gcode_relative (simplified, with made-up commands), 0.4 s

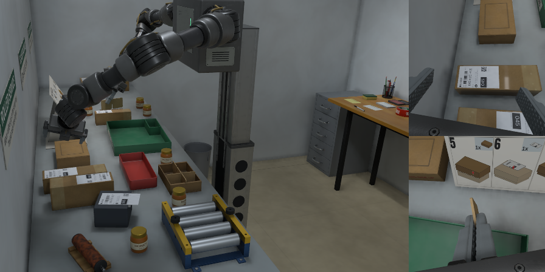R 399 -417 989, 55 17 -82, 30 -95 1, 2. L 631 194 1043, 12 -74 -66, -96 9 -27, 110. Base. Camera 653 1611 1570, -34 -87 -35, -94 35 4

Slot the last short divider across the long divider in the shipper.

T1 G91 G1 X-16.0 Y54.9 Z0.2 A0.4 B-0.2 C16.7 S0.0
